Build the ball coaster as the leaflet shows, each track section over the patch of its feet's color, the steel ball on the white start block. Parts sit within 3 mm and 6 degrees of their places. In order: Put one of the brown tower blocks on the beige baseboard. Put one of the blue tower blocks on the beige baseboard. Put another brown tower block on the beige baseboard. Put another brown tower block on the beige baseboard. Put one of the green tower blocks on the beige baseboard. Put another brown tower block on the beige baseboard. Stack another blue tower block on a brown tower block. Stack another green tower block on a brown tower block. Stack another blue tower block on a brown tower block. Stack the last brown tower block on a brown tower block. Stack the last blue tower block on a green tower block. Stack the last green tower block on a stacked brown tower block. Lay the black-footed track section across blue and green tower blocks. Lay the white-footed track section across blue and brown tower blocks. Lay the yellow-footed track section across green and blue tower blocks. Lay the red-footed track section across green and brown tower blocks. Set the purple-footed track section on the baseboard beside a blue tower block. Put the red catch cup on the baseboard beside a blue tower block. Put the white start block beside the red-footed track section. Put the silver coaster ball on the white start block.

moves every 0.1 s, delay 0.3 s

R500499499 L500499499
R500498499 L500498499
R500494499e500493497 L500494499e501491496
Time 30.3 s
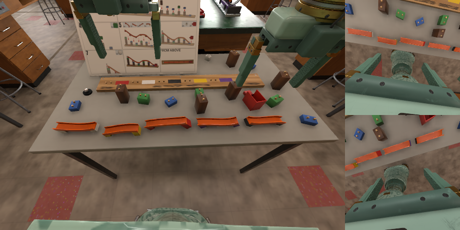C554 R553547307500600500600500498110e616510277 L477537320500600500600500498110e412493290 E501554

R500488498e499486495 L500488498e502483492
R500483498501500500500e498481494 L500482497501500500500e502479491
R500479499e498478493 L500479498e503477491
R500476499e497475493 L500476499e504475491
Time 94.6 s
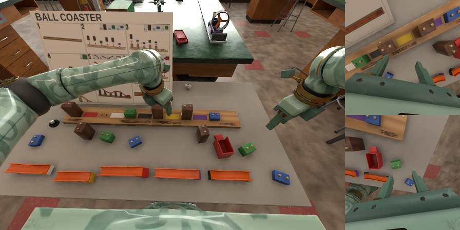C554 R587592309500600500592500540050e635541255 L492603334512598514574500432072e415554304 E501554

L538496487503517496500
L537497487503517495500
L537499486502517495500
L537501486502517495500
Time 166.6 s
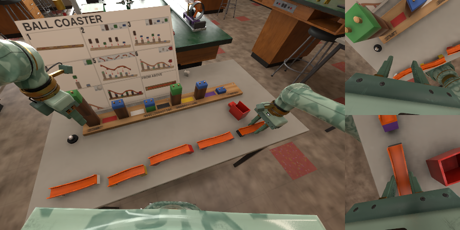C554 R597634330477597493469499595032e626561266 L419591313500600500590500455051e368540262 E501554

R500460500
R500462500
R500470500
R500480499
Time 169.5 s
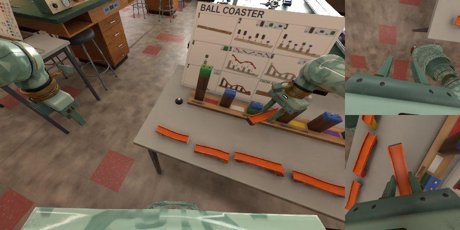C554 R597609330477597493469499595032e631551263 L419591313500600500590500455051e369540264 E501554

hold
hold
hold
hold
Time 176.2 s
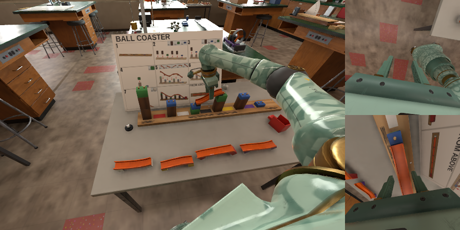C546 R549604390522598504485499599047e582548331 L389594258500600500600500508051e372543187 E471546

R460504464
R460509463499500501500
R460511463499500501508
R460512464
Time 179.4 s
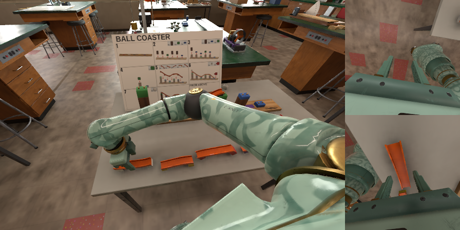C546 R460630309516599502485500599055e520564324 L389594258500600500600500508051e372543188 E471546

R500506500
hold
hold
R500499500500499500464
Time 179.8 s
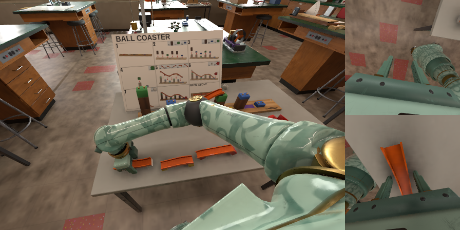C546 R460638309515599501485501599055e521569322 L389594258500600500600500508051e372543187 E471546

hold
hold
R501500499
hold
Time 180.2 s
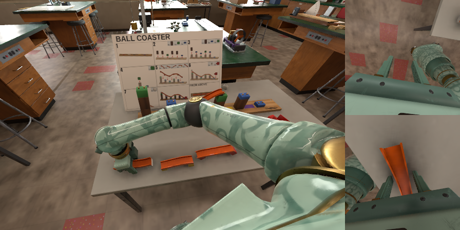C546 R460638309515599501485501599038e521569322 L389594258500600500600500508051e372543187 E471546

hold
hold
hold
hold
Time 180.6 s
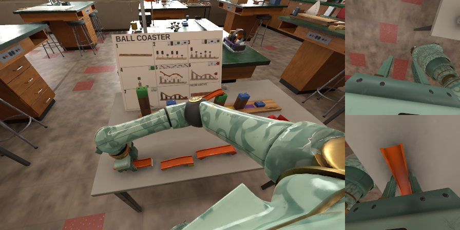C546 R460638309515599501485501599032e521569322 L389594258500600500600500508051e372543187 E471546

R500500501
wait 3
R501491500
R502482502
R509475512499501502500
R516472524499501503500
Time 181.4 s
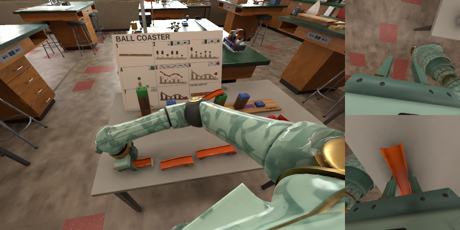C546 R460638309515599501485501599032e521569322 L389594258500600500600500508051e372543188 E471546

R523475533499500504500
R527480538499500504500
R528482540499500504500e541494512
R528483541499500504500
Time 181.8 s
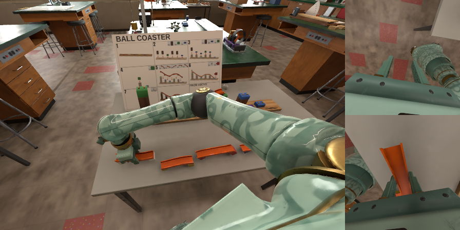C546 R464628315512599501485501599032e527563328 L389594258500600500600500508051e372543188 E471546

R529483541499500505500
R528483541500500505500
R528484540500500505500
R528483540499500504500
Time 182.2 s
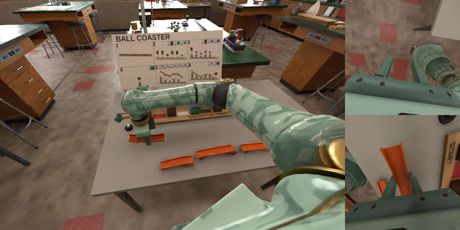C546 R476620333505600500485501599032e545560334 L389594258500600500600500508051e372543187 E471546

R528483541499501504500
R528483541500501505500
R529483540500500505500
R528483540500500505500
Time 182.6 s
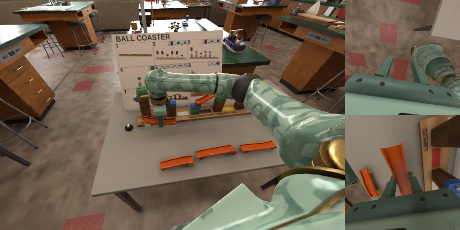C546 R488612351497600499484501599032e560556335 L389594258500600500600500508051e372543187 E471546

R528483541500500505500
R528486540500500505500
R524499534500500504500
R519512527500500503500
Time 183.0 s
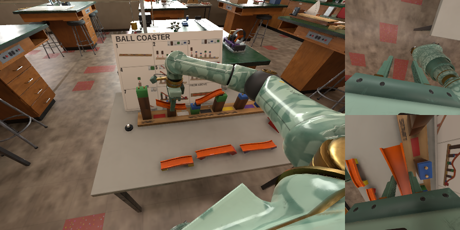C546 R501605369490599498485500599032e569553334 L389594258500600500600500508051e372543187 E471546

R510519515
R503519504
R500511499
hold
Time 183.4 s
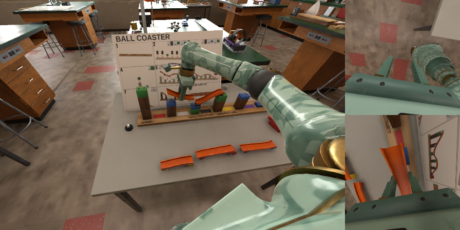C546 R512604385483599497484501599032e570553334 L389594258500600500600500508051e372543187 E471546

hold
hold
hold
R504501500
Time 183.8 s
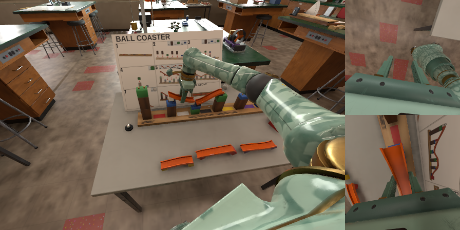C546 R512610386483599498485500599032e570556334 L389594258500600500600500508051e372543187 E471546

R508503500
R508503500500501501500
R505502500
R503503500
R501504500
R501505500
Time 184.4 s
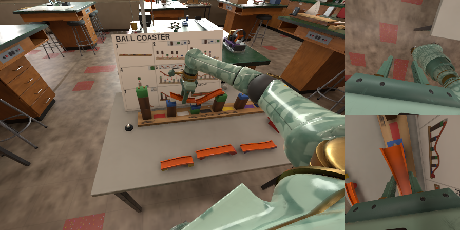C546 R515611386483598498485500599032e571556333 L389594258500600500600500508051e372543187 E471546

R501505500
R500504500
R500504499
R500502499
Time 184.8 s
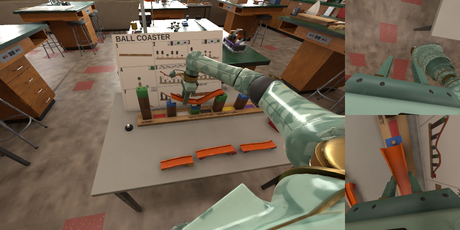C546 R516613386482598498485500599032e572557333 L389594258500600500600500508051e372543187 E471546

hold
hold
R500501499500500500515
hold
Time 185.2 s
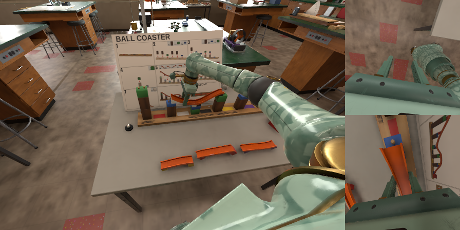C546 R515614387482598498485499599032e572558333 L389594258500600500600500508051e372543188 E471546

hold
hold
hold
hold
R500491500
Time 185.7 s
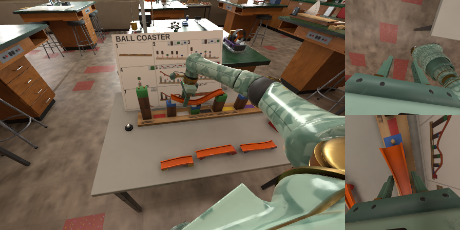C546 R515615386482598498485499599047e572558333 L389594258500600500600500508051e372543187 E471546

R500481499
R500469494
R498462487500500499500
R496467473500500497500
R494477460501500495500
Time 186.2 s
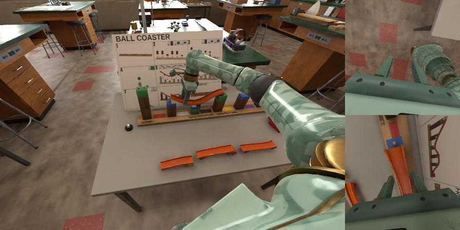C546 R515609386482598498486499599047e572556333 L389594258500600500600500508051e372543187 E471546

R494491452501499494500
R494503450500499494508
R494511450499500494500
R493515450499500494500
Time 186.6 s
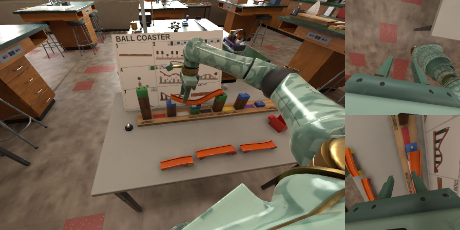C546 R513597373487599500485498599047e579550332 L389594258500600500600500508051e372543188 E471546

R493518450500500494500
R493520451500500494500
R493520451500500494500
R493520451500500494500
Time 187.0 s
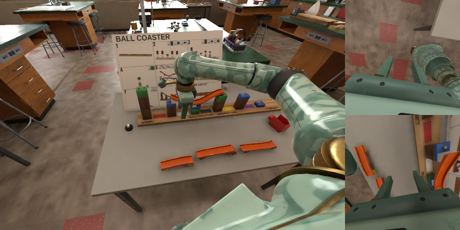C546 R510602350497600501485499599055e582550331 L389594258500600500600500508051e372543187 E471546

R494520452500500494500
R494521453500500494500
R494524457500499494500
R495525464500499495500
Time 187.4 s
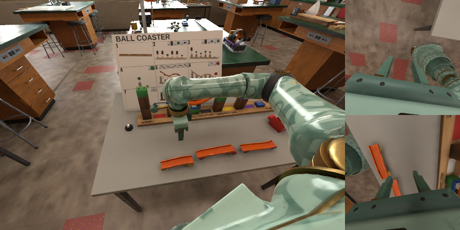C546 R507611329506600502485499599055e577553332 L389594258500600500600500508051e372543188 E471546

R498523478500500497500
R500519490
R500510497
hold
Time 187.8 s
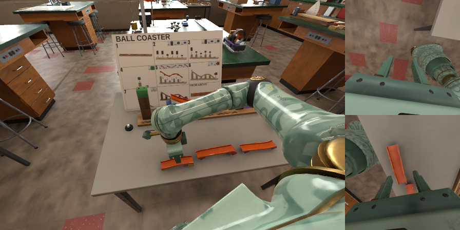C546 R505622312514599502485500599055e566559334 L389594258500600500600500508051e372543188 E471546

hold
hold
hold
R501508499500500501500
R502517498499500502500
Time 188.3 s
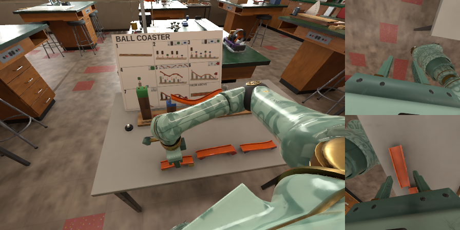C546 R505626311514599502485500599055e565562333 L389594258500600500600500508051e372543188 E471546

R502519498
R501516499500500501500
R500510499
hold
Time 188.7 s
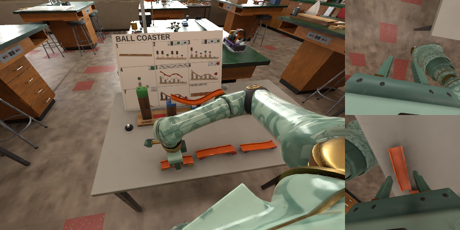C546 R506630310513599501485501599055e566565331 L389594258500600500600500508051e372543188 E471546

hold
R500499499500500500464
hold
hold
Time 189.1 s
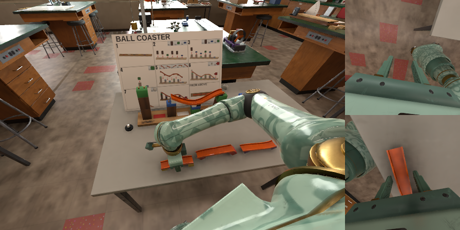C546 R505634310512599501485501599055e567568330 L389594258500600500600500508051e372543187 E471546

hold
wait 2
R500491500
R501482502
R507472507500500501500
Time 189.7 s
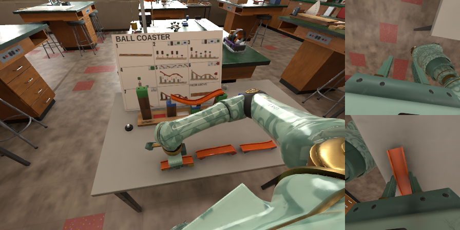C546 R505634310512599501485501599032e567568330 L389594258500600500600500508051e372543187 E471546

R513466513
R522468522
R528473529499500501500
R532478533
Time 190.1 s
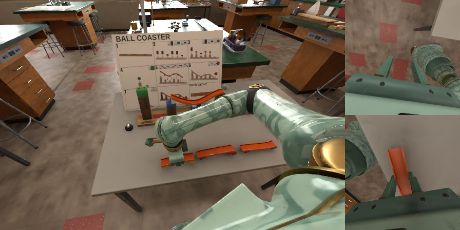C546 R507627312511599501485500599032e569563332 L389594258500600500600500508051e372543187 E471546

R534483535500500501500
R534485536500500502500
R534486535
R535486535500501501500
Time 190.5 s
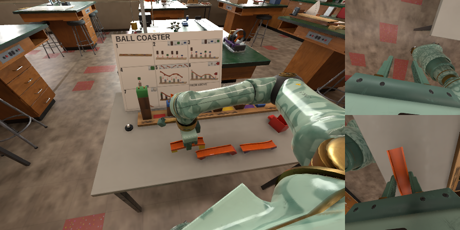C546 R518614323509600501485501599032e584553330 L389594258500600500600500508051e372543187 E471546

R534486535500501501500
R534487535500500502500
R534487535
R534486535500500501500
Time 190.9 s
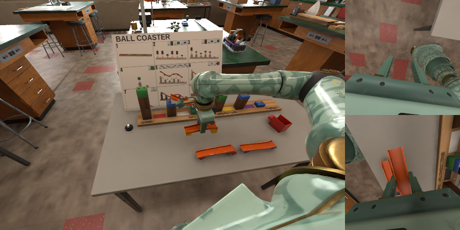C546 R533608339507600500485501599032e599547322 L389594258500600500600500508051e372543187 E471546

R534486535500500502500
R534487535
R534486535501501501500
R533486535501500501500
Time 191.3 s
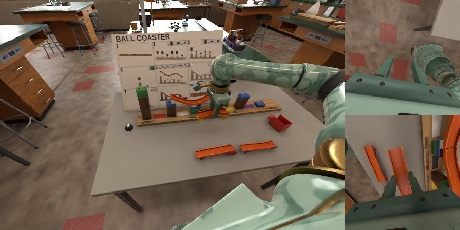C546 R548602355504600500485501599032e607544317 L389594258500600500600500508051e372543187 E471546

R534486535500500501500
R534486536500500501500
R533486536501500501500
R533487536501500501500
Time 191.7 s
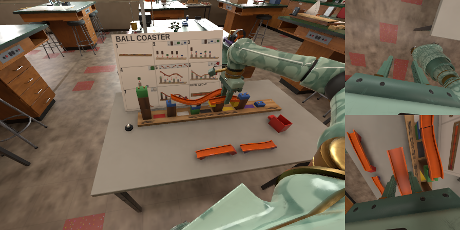C546 R563596371501600500485501599032e608542316 L389594258500600500600500508051e372543187 E471546

R532490535501500501500
R527503529
R520515521501500500500
R511520512
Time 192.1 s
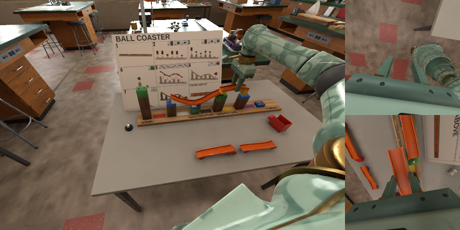C546 R579590388498600499485501599032e603542320 L389594258500600500600500508051e372543187 E471546

R503518504
R500511500
hold
hold
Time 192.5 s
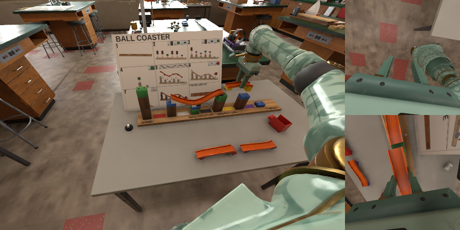C546 R588595397497600499485500599032e595544326 L389594258500600500600500508051e372543187 E471546

hold
hold
R496501499
R493503499500501501500
R494503499
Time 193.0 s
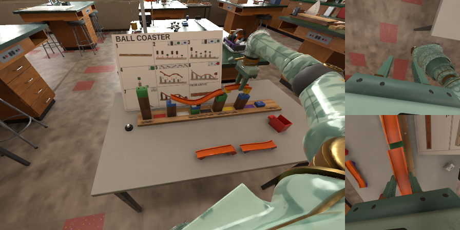C546 R588598397497600500485500599032e595545326 L389594258500600500600500508051e372543187 E471546

R496502499500500501500
R498502499
R499503500
R500505500
